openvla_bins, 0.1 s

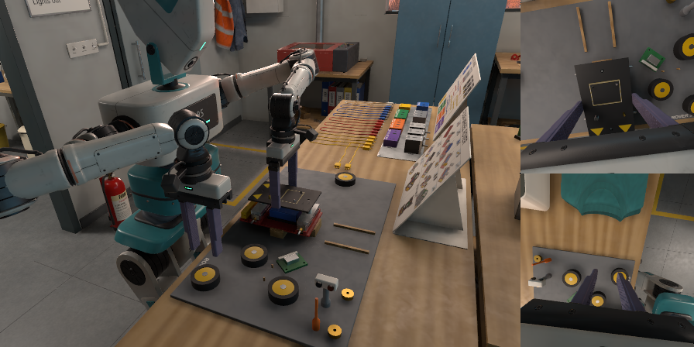R -114 152 771, 5 89 46, -90 -16 41, 45. L 70 57 1062, 5 89 46, -44 43 -79, 115. Base. Camera 658, -5 -89 -46

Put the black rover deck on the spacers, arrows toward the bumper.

128 128 128 128 128 128 90 128 130 129 128 128 128 210 128 128 128
